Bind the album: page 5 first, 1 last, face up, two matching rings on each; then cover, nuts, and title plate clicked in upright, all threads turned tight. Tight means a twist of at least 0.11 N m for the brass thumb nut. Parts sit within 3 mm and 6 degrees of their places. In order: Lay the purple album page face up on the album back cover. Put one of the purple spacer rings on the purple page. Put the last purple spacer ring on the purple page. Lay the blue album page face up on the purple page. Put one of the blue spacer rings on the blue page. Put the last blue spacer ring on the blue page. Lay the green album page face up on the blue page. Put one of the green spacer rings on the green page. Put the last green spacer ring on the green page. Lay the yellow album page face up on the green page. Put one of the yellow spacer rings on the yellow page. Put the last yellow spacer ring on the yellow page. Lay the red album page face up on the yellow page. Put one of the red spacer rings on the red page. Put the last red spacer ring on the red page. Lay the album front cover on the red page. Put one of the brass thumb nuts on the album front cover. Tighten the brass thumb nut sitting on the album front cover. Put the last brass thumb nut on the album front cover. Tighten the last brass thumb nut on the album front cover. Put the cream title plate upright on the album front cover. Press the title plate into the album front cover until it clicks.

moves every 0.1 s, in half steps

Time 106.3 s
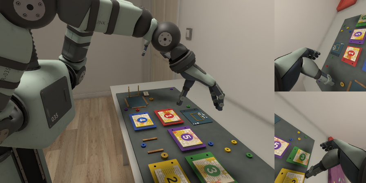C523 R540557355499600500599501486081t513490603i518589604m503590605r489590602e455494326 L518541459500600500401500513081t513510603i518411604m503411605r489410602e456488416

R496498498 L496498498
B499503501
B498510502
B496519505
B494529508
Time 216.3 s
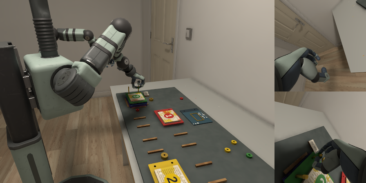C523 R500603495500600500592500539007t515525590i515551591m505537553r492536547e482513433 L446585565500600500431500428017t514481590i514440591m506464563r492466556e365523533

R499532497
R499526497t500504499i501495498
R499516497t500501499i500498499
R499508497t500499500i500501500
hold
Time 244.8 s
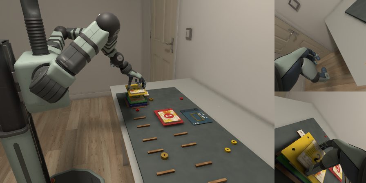C523 R496594479502600500598499522075t513493604i520580605m505581606r492537547e471508420 L459585567500600500418500443017t514481590i514440591m506464563r492466556e372522552

R497504496
R497504496
R499506497
hold
hold
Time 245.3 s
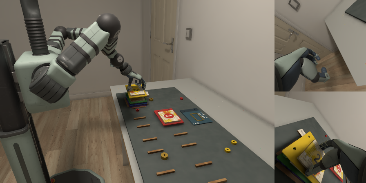C523 R496595479501600500598499522076t513493604i520581605m505581606r492537547e472508420 L459585567500600500418500443017t514481590i514440591m506464563r492466556e372522552

hold
R499494497
R499488497
R499486497t499519503i500488501
R496486498
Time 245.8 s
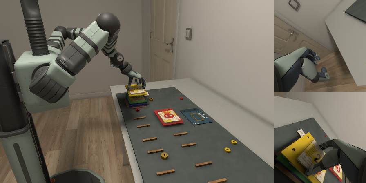C523 R496594479501600499598499522075t513493604i520580605m505581606r492537547e471507420 L459585567500600500418500443017t514481590i514440591m506464563r492466556e372522552

hold
hold
R499498497
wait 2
R501500498498502499500
R501500498496502498500
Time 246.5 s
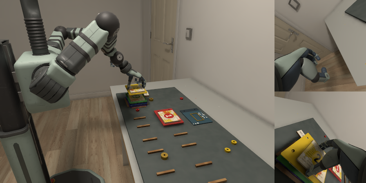C523 R496593479502600499598498521075t512493604i520580605m505581606r492537547e471507420 L459585567500600500418500443017t514481590i514440591m506464563r492466556e372522552

R501502498
R499504497
R501504498t501519503
R502502496
R500502496
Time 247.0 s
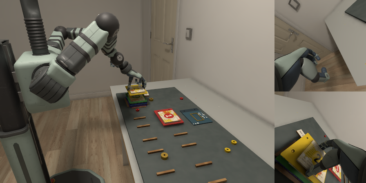C523 R497594479502600498598498521076t511492604i520580605m505581606r492537547e470508421 L459585567500600500418500443017t514481590i514440591m506464563r492466556e372522552

R498502495
R496502495t503519503i499489501
R496502498
hold
R499500502
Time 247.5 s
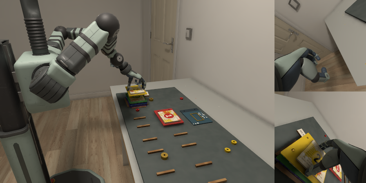C523 R496594479502600498598498521076t513492604i520580605m505580606r492537547e471508422 L459585567500600500418500443017t514481590i514440591m506464563r492466556e372522552

R500502500
R499504497
R500502496
hold
hold
R499500497t500520503m500491500
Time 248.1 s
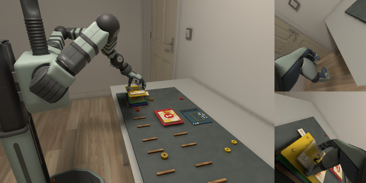C523 R497595479502600498598498521076t513492604i520580605m505580606r492537547e471508422 L459585567500600500418500443017t514481590i514440591m506464563r492466556e372522552

R500502496500498500500
R500504496
R499504497
R499504497
R497504496
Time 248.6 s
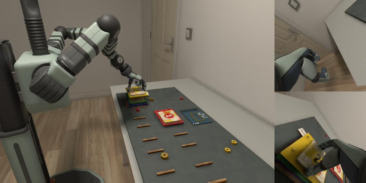C523 R497596479502600498598498522075t513492604i520580605m505580606r492537547e471509422 L459585567500600500418500443017t514481590i514440591m506464563r492466556e372522552

R497504496
R496504498
R498504499
R499504497
R501508498
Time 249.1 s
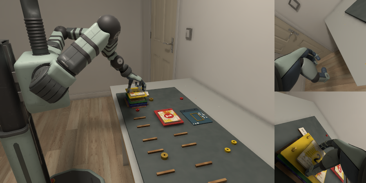C523 R496598479502600498598498522075t513492604i520580605m505580606r492537547e471510423 L459585567500600500418500443017t514481590i514440591m506464563r492466556e372522552

R499514497
R499518497
R499518497t500514503i499492501m500493500
R498512499t500505501i500497500m500498500
R498506499t500499500i500501500m500501500
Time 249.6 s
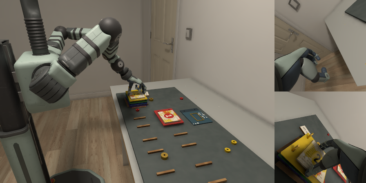C523 R497602479502600498598498522076t513491604i520580605m505580606r492537547e472512424 L459585567500600500418500443017t514481590i514440591m506464563r492466556e372522552

R499502497
Ri500501500m500501500
Rt500499500i500501500m500501500
R499496497t500498499i500503500m500503500
R499488497i500507499m500507500r500499502
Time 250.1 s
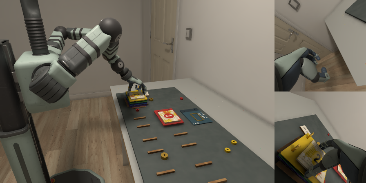C523 R497602479502600498598498522081t513489603i520584605m505584606r492536547e472512424 L459585567500600500418500443017t514481590i514440591m506464563r492466556e372522552

R499480497t499500500r500498505
R497472496t500501500r500498505
R497468496r500498505
R499478497r500499504
hold
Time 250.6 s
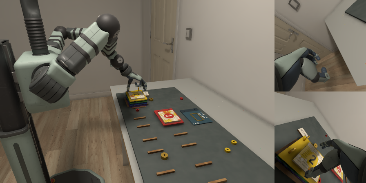C523 R497597478502600498598498522081t513490603i520589604m505589606r492533554e471509422 L459585567500600500418500443017t514481590i514440591m506464563r492466556e372522552

R498498499
Rr500500501
hold
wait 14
R499496497
R499484497
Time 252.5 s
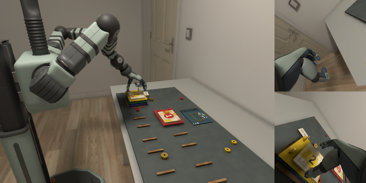C523 R496596479502600498598498522081t513489603i520589604m505589606r492533555e471509422 L459585567500600500418500443017t514481590i514440591m506464563r492466556e372522552

R499470497
R499458497
R499458497
R499472497
hold
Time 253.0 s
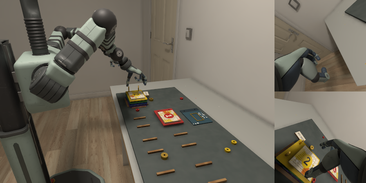C523 R497588479502600498598498522081t513489603i520589604m505589606r492533555e469504419 L459585567500600500418500443017t514481590i514440591m506464563r492466556e372522552

R499498497
hold
hold
B501499501
B505495511
B514487528
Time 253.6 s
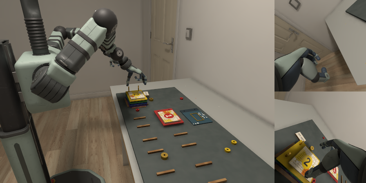C523 R497588480503600498597498524081t513489603i520589604m505589606r492533555e470504420 L457585568500600500419500441017t514481590i514440591m506464563r492466556e372522552

B523480546
B529475556
B529475557
B524479548
B515487531
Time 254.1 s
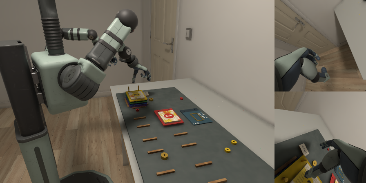C523 R504588496502600498591499541081t513489603i520589604m505589606r492533555e487504431 L450585575500600500431500427017t514481590i514440591m506464563r492466556e367522543

hold
hold
hold
hold
hold
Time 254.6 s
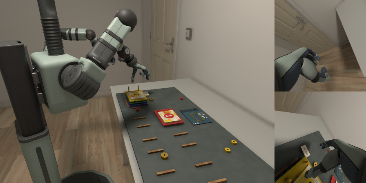C523 R503588497503600498591498542081t513489603i520589604m505589606r492533555e488504433 L448585575500600500432500427017t514481590i514440591m506464563r492466556e366522542

hold
hold
hold
hold
hold
Ri499500500m500495500
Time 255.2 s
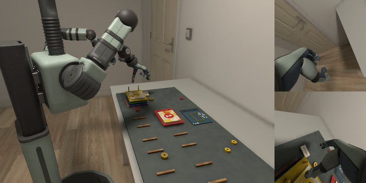C523 R503588497503600498591498542081t513489603i520589604m505589606r492533555e488504433 L448585575500600500432500427017t514481590i514440591m506464563r492466556e366522542

Ri497500500m499474495
Ri494500500m499454478
Ri494500500m500457463
Rm501475466
hold
